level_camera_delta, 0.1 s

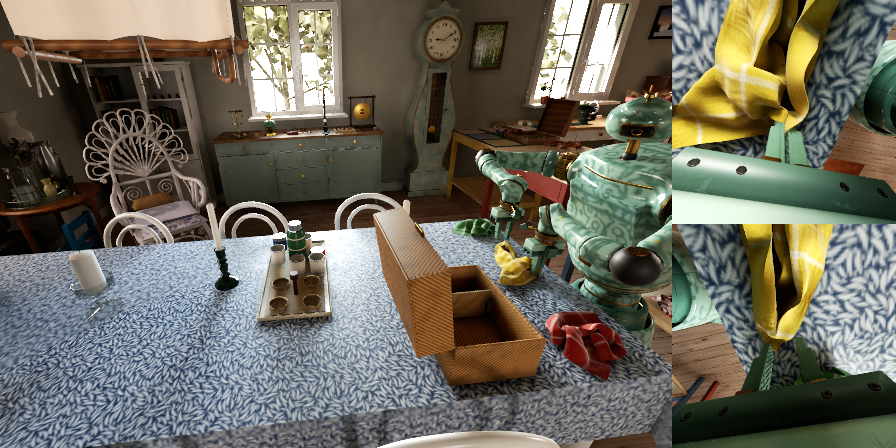R 659 636 1142, -1 100 0, -99 -1 -10, 30. L 679 656 922, -1 100 1, 100 1 10, 2. Base. Camera 683, -1 44 90, 100 3 0

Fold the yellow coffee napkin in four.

R493468498500500500540 L500500500500500500499 B500500500
